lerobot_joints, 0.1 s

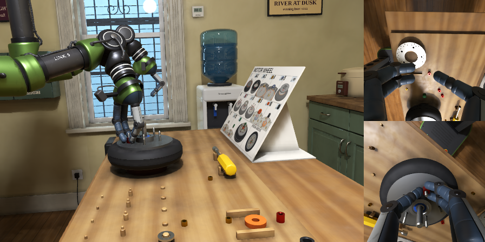R joints -40 -1 105 -38 -101 -100, 407 -27 107, -3 3 -100, -65 76 5, 3, tips 0 -10 145, 12 9 146, -12 11 146. L joints 26 -6 121 19 -80 152, 443 361 169, 0 0 -100, 100 -7 0, 30, tips 0 24 129, 12 -23 131, -12 -23 131. Torso joints 777. Base. Camera 486 -800 284, 7 98 -18, 100 -8 -4
{"right_j1.pos": -39.8, "right_j2.pos": -0.8, "right_j3.pos": 105.5, "right_j4.pos": -38.2, "right_j5.pos": -101.2, "right_j6.pos": -99.8, "right_grip.pos": 2, "right_thumb_x.pos": 0.0, "right_thumb_y.pos": -10.3, "right_thumb_z.pos": 145.1, "right_index_x.pos": 11.5, "right_index_y.pos": 8.7, "right_index_z.pos": 146.5, "right_middle_x.pos": -11.5, "right_middle_y.pos": 10.8, "right_middle_z.pos": 146.4, "left_j1.pos": 26.5, "left_j2.pos": -5.9, "left_j3.pos": 120.9, "left_j4.pos": 19.5, "left_j5.pos": -79.9, "left_j6.pos": 151.9, "left_grip.pos": 24, "left_thumb_x.pos": 0.0, "left_thumb_y.pos": 24.1, "left_thumb_z.pos": 129.0, "left_index_x.pos": 11.5, "left_index_y.pos": -23.4, "left_index_z.pos": 130.8, "left_middle_x.pos": -11.5, "left_middle_y.pos": -23.4, "left_middle_z.pos": 131.2, "t1.pos": 777.3, "forward.pos": 0.0, "left.pos": 0.0, "turn_left.pos": 0.0}

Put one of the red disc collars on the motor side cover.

{"right_j1.pos": -39.8, "right_j2.pos": -0.8, "right_j3.pos": 105.4, "right_j4.pos": -38.1, "right_j5.pos": -101.1, "right_j6.pos": -99.7, "right_grip.pos": 4, "right_thumb_x.pos": 0.0, "right_thumb_y.pos": -12.4, "right_thumb_z.pos": 145.1, "right_index_x.pos": 11.5, "right_index_y.pos": 10.7, "right_index_z.pos": 146.5, "right_middle_x.pos": -11.5, "right_middle_y.pos": 11.8, "right_middle_z.pos": 146.4, "left_j1.pos": 26.5, "left_j2.pos": -5.9, "left_j3.pos": 121.0, "left_j4.pos": 19.5, "left_j5.pos": -79.9, "left_j6.pos": 151.9, "left_grip.pos": 24, "left_thumb_x.pos": 0.0, "left_thumb_y.pos": 24.2, "left_thumb_z.pos": 128.9, "left_index_x.pos": 11.5, "left_index_y.pos": -23.3, "left_index_z.pos": 130.9, "left_middle_x.pos": -11.5, "left_middle_y.pos": -23.5, "left_middle_z.pos": 131.1, "t1.pos": 777.2, "forward.pos": -0.1, "left.pos": 0.1, "turn_left.pos": 0.0}
